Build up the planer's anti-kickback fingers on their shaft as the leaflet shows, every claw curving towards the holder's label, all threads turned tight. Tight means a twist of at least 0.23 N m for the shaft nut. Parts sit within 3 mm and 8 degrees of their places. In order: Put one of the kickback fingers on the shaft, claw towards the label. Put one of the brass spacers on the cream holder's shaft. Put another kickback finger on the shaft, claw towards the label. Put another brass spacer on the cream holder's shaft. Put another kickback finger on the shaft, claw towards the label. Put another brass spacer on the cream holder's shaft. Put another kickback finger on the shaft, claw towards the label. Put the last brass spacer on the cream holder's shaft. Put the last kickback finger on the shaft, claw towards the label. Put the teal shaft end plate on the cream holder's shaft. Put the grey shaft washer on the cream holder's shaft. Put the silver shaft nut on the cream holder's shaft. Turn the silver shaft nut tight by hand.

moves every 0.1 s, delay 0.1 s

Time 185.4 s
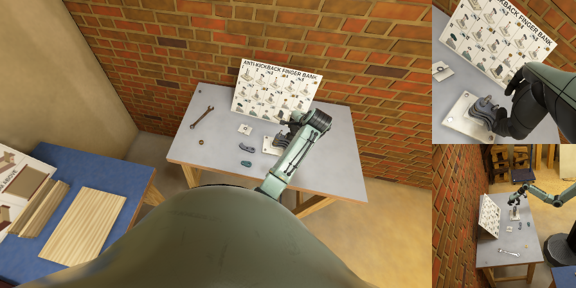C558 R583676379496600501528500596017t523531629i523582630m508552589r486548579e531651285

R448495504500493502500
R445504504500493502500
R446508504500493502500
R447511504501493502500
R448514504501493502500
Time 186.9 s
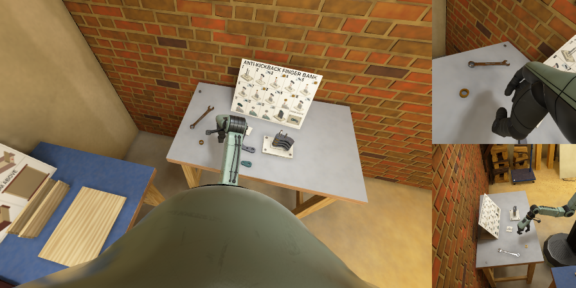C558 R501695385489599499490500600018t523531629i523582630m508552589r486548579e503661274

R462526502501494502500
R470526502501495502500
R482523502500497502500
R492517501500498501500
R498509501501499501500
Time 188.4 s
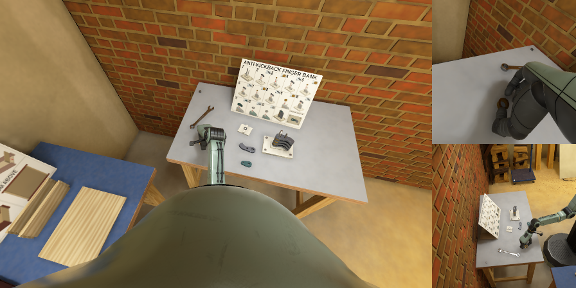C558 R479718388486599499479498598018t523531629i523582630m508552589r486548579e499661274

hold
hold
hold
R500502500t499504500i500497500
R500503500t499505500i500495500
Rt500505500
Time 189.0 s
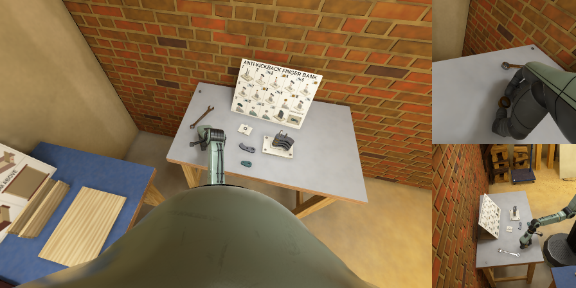C558 R479719389486599499479498598015t522532629i523581630m508552589r486548579e499661275

Ri501495500
Ri500495500
Ri501495500
Rt500500499i500499499m500500499
Rt501503498i501497497m500500497r500501497
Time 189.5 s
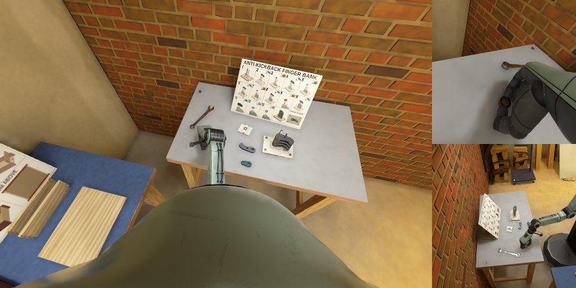C558 R479719389486599499479498598010t522535628i524575631m508552589r486548579e499661275

Rt501506498i501494497m500500496r500500496
Rm500500496
Rt500506499i501493498m500500496r500500497
Rt500507498i501492497m500500496r500500497
Rm500500496r500500497
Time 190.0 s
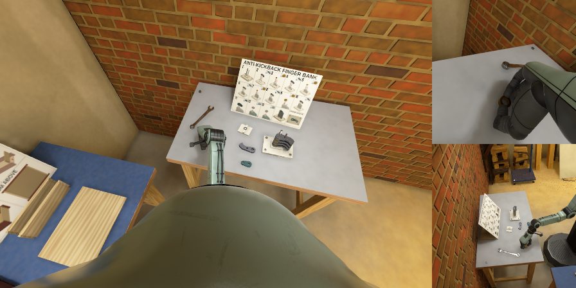C558 R479719389486599499479498598008t523536628i524574630m508552584r486548575e499661275

R500497500m500500496r500501497
R501491500m500500496r500501497
R505483500t500506498i501493498m500500497r500501497
R511477499t501503499i501496499m500501497r500501497
R522471498500499500500t500502499
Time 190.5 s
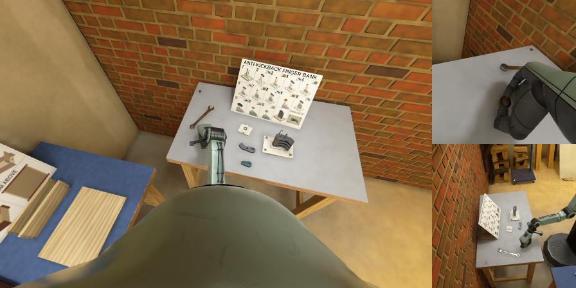C558 R481714388486599499479498598008t522536628i524574631m508553578r486550570e500661274

R534468498t501503499m500501499r500502499
R542468498499498500500t500504498i500495497
R546470497499498500500t501505498i501494497r500501499
R548473497t500506498i501493497
R548474496499498500500t500507498i501492497
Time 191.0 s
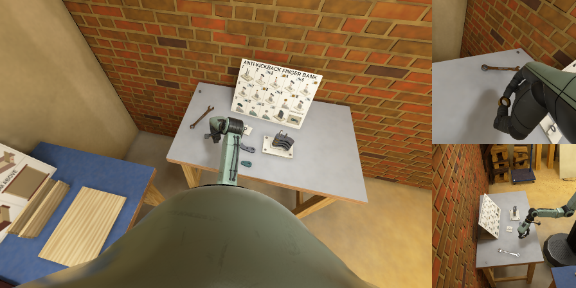C558 R501697387486599499477498597009t523536628i524574630m508554576r486552568e506660277

R549474496t500507497
R549475497500498499500t501507497
R549475497
R550476497499499500500
R551477497499498500500
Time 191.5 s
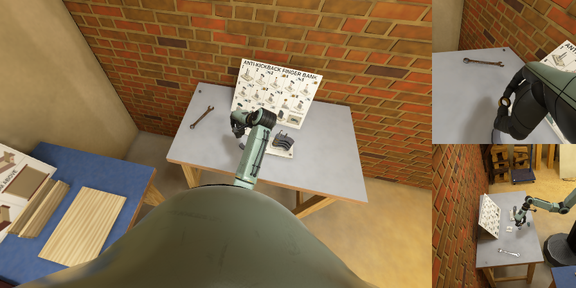C558 R525684385486599499474497597009t522536628i524574631m508554576r486552567e515657282

R551479497
R552482496499499500500
R552485496499499500500
R553490497500498499500
R553495496
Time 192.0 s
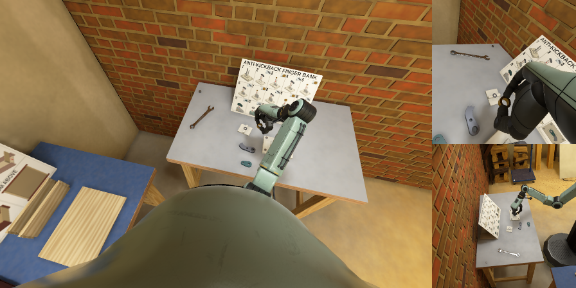C558 R554674382486599498472498596009t522536628i524574631m508554576r486552567e530649290

R549501496500499500500
R542507497500499500500
R527511498
R513512499500500499500
R503509500
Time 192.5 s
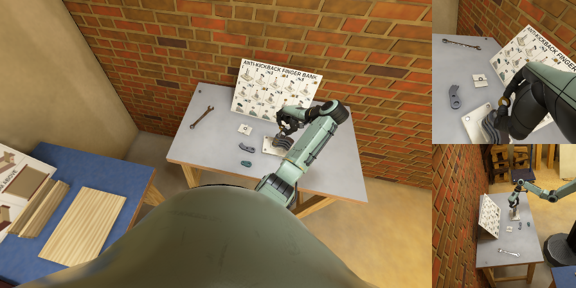C558 R578676380485599497469498595009t522536628i524574631m508554576r486552567e544641293

Rt501506498i501493497
R500500500t501503499i501496498m500501499
Rm500501500
Rm500500501r500500501
Rt500503499
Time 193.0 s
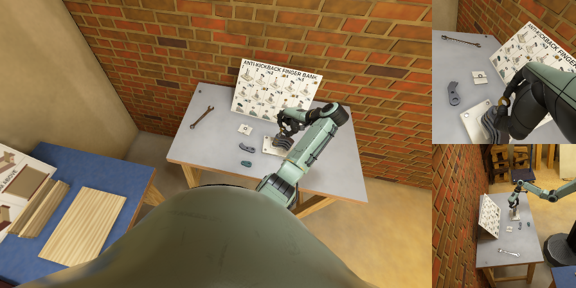C558 R579678380486599497469498595009t523536629i524574631m508554576r486552567e544641293

R499502500
R499507500
R499511500
R500513500
R500513500
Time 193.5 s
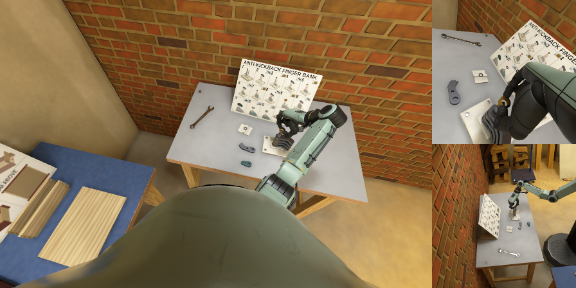C558 R578681381486599497469498595009t523536629i524574631m508554577r486552568e543642293

R500513500
R499512500
R500512500
R500512500
R500511500
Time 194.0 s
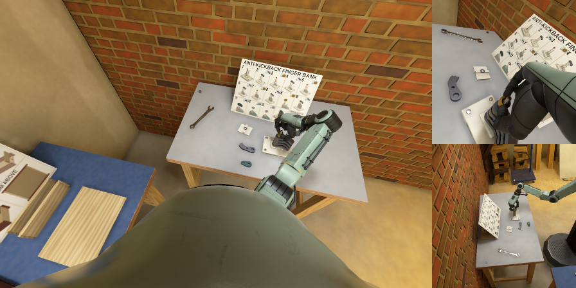C558 R578688381486599497469498595009t523536629i524574631m508554577r486552568e543643292

R500508500
hold
hold
hold
Rt500502499i500498499
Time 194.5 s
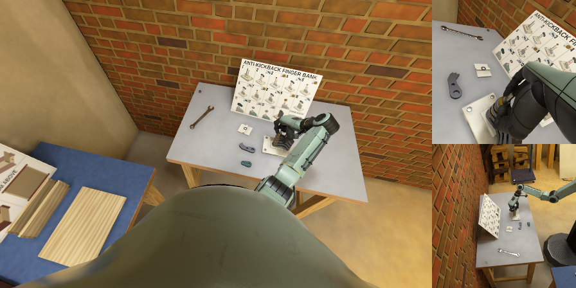C558 R578691381486599497469498595009t523536629i524574631m508554577r486552568e543643292

Rt500501500i500499500
R500499500t500499500i500501500
R500498500
Rt500498500i500501500
Ri500501500
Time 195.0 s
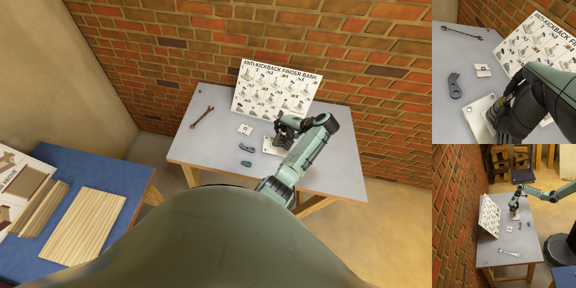C558 R578691381486599497469498595011t522535629i524576631m508554577r486552568e543643292

Rt500496500i500503500
Rt500498500i500503500m500500501r500499501
R500498500t500501500m500499506r500498505
R500491500t500498500i499504500m500500507r500497508
R499482500t500494500i499507499m500500507r500498508
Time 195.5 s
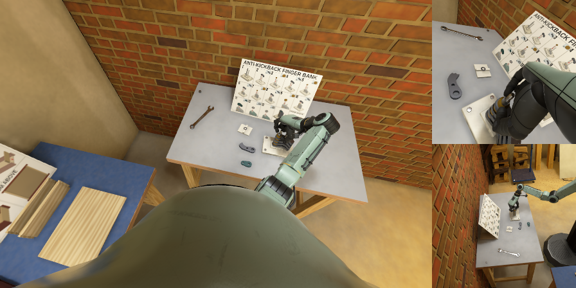C558 R578690381486599497469498595015t522532629i524579631m508553580r486550571e543643292

R499470500t499490501i498510499m500500506r500499506
R497464498499501499500t498490505i498511505m500499505
R486473492498505498500t496490511i498507509r500500502
R474487486497508497500t497490514i498510515m500500502
R467502482496509496500t500492513i499507513m500500501
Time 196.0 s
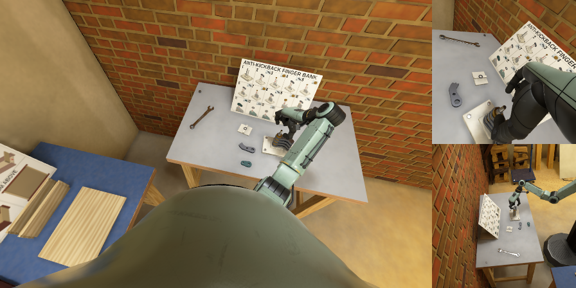C558 R573675377489599496476501597039t519516640i520595641m508553589r487548579e538646289

R463518480495510495500t501496507
R461532479495511495500i500501502
R463538480495512495500t500499501
R468539483494511496500t499500500
R475538487495509496500t500499500
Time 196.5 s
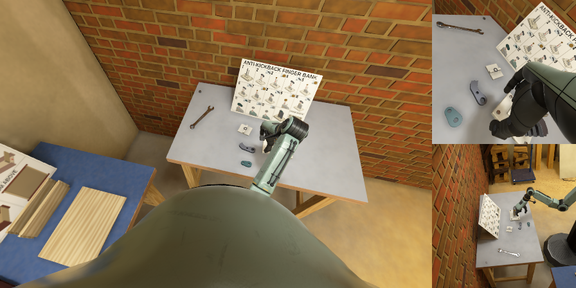C558 R554691367497599488498512599046t520511648i520600648m508553589r486548580e518659275

R484534491496506497500
R492526496498504498500
R497516499499503499500
R499507499
hold
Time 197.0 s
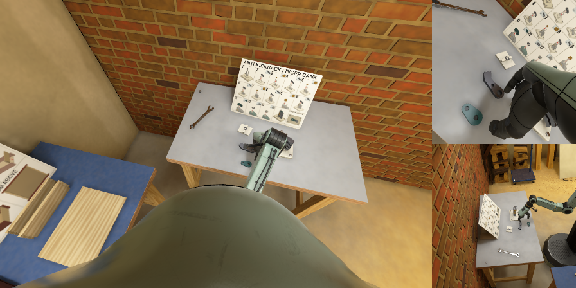C558 R549703364499599484506516599046t520511648i520600648m508553589r486548580e513661269

R500500500
hold
R499503500
R497508500
R496511500
R497512500
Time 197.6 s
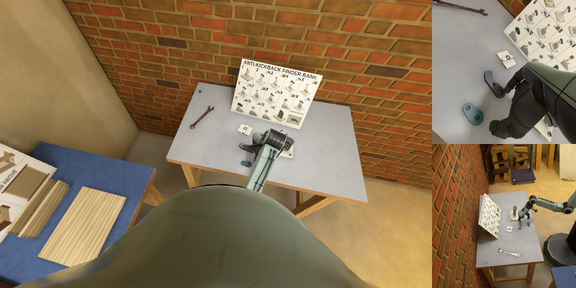C558 R549705364499599484506516599046t520511648i520600648m508553589r486548580e512661269

R498511500
R499509500
R498506498500499500500
R495503493
R490501488500498500500
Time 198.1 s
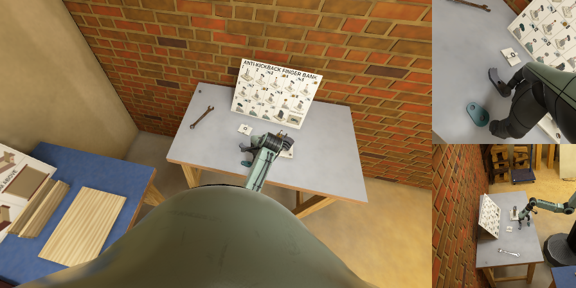C558 R547710364499599484505516599046t520511648i520601648m508553589r486548580e511662267

R484501485500497500500
R480501486500497500500
R478501488500497501500
R477501492499497501500i500499501
R476501496499497500500
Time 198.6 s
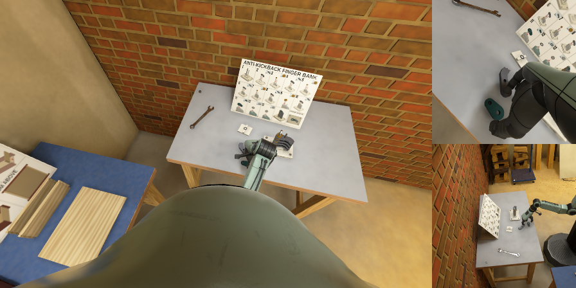C558 R538710357500599485500515599046t520511648i519601648m508553589r486548580e506664259

R475500501500497500500
R476500505500496501500i501500500
R477500508499496501500
R479500512500497500500
R481500516500497500500i500501500
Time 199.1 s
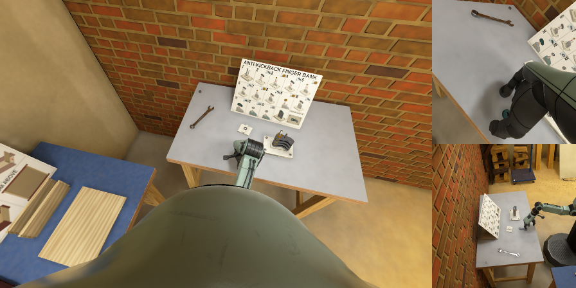C558 R525710359501599484494516599046t520511648i520599649m508553589r486548580e504664258

R483500518500497501500
R487500518500498501500i500502500
R492500515500498500500
R496499510
R498497504
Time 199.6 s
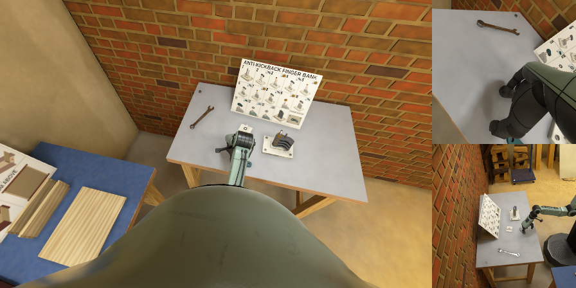C558 R518710367502599484490516598046t520511648i520600649m508553589r486548580e504663265

R500493501i500501499
R500489499
R500489499
R500494500
Ri500500501
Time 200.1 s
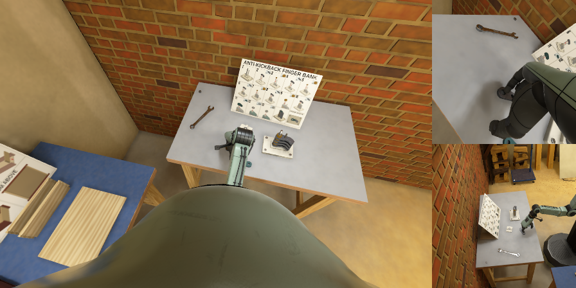C558 R517706368502599485490516598047t520511648i520601648m508553589r486548580e505663266

hold
hold
R502493502501499500500t500502497i500496494
R505487506502498500500t500506490i501493488
R513490516504496501500t502509484i502491484
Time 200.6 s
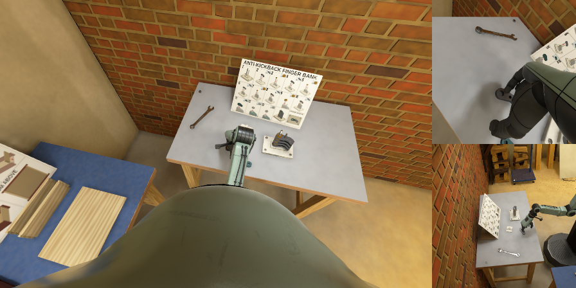C558 R519703369502599486488514598041t520514644i520596642m508553589r486548580e505663267

R519498525506495501500t502510485i502491488
R520510526506495501500t502510491i502491494
R516520521506495501500t501505496i501497498
R509521511504496501500t500502499i500497500
R503516503503498500500i500497500
